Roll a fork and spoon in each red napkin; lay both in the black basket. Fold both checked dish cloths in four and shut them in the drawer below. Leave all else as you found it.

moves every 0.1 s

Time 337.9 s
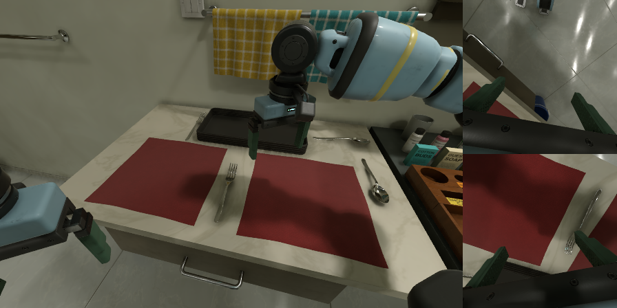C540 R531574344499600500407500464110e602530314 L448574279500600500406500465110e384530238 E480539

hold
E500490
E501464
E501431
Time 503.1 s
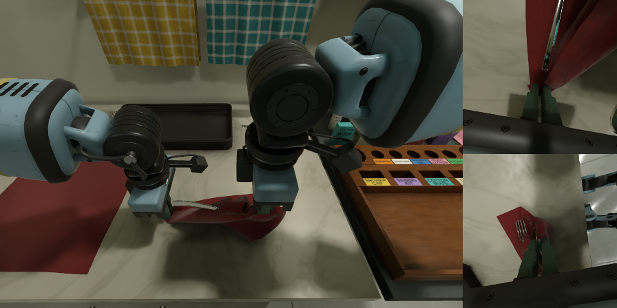C546 R519579298501600501497501400008e595516290 L470604308498600500500500400007e400528286 E500545

R504496500
R504496500
R504495501
R505495501
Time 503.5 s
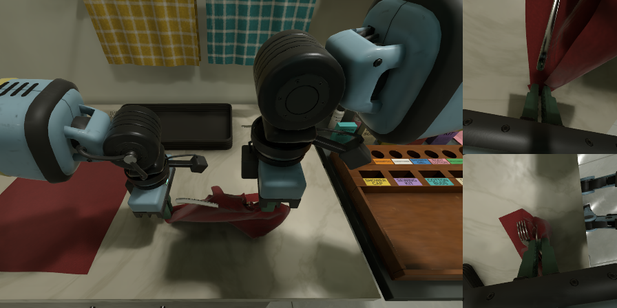C546 R521577298501600501497501400008e597515290 L470604308498600500500500400007e400528286 E500545

R505496500e504494496
R505496500e504494496
R505495500e504499498
R505495500e505499498
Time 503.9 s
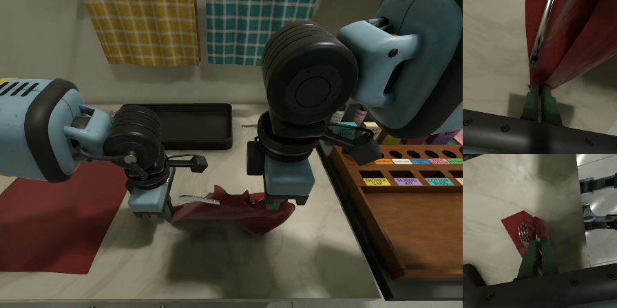C546 R522576298501600501497501400008e598514288 L471604308499600500500500400007e400528286 E500545

R505496500 L498506500
R505495500
R500500500500500500500
hold
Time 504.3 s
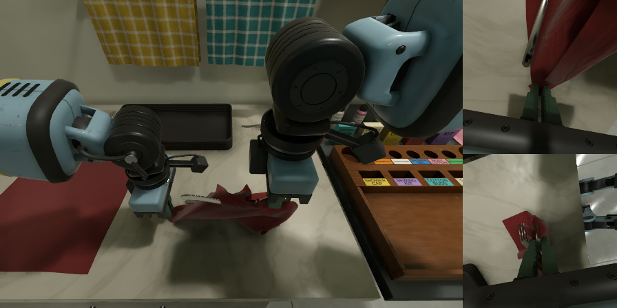C546 R523576298501600501497501400008e599514288 L471604308499600500500500400007e400529286 E500545

hold
hold
hold
hold
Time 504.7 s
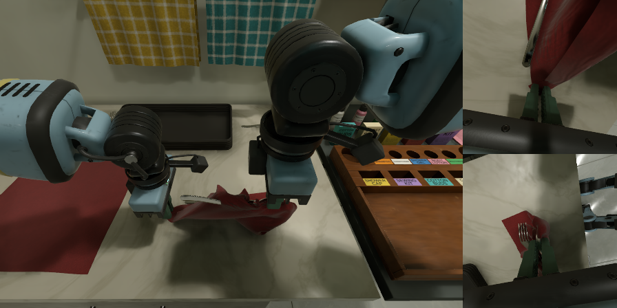C546 R523576298501600501497501400008e599514288 L471604308499600500499500400007e400529286 E500545

hold
hold
hold
hold
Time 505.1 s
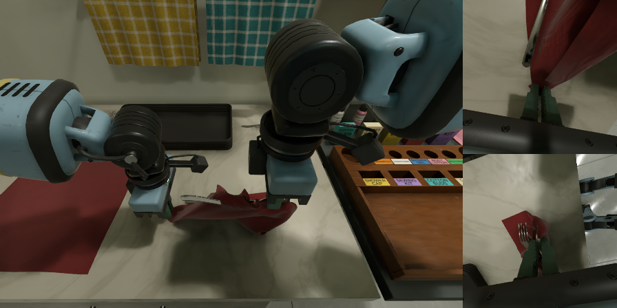C546 R523576298501600501497501400008e599514288 L471604308499600500499500400007e400529286 E500545

hold
hold
hold
hold
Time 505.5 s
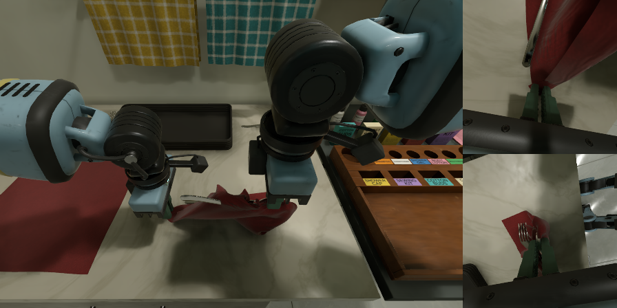C546 R523576298501600501497501400008e599514288 L471604308499600500499500400007e400529286 E500545

hold
hold
hold
hold
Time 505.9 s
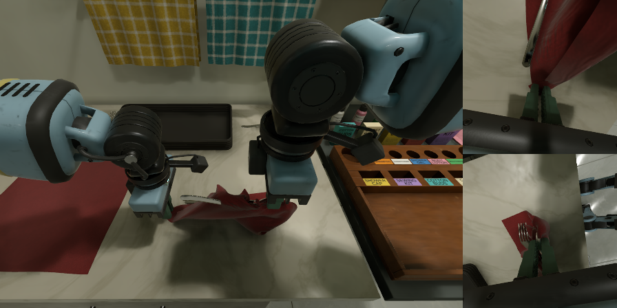C546 R523576298501600501497501400008e599514288 L471604308499600500499500400007e400529286 E500545

hold
hold
hold
hold
